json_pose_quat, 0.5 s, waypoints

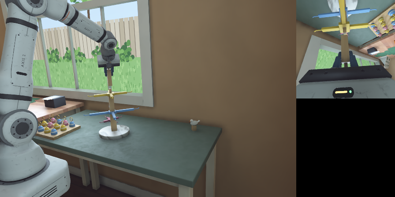R 627 60 355, 46 45 -76, -69 72 0, 21. Camera -278 -691 487, 84 48 -24, 48 -88 -5
{"arm": {"position": [0.627, 0.060, 0.355], "rotation": [0.318, -0.352, 0.871, 0.127], "gripper": 0.021}}

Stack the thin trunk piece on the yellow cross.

{"arm": {"position": [0.625, 0.063, 0.348], "rotation": [0.314, -0.355, 0.871, 0.131], "gripper": 0.013}}
